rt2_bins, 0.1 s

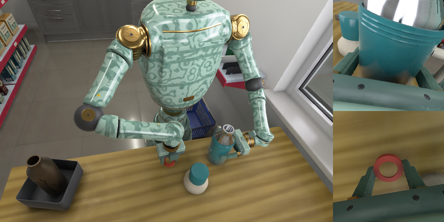R 354 -187 47, -1 0 -100, 12 99 0, 53. L 397 37 89, -21 -96 -18, -98 21 0, 93. Base. Camera 716 -397 817, -61 30 -73, 39 92 5

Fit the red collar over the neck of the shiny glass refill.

0 128 128 145 128 128 130 156 128 128 128 128 128 128 53 128 128 128
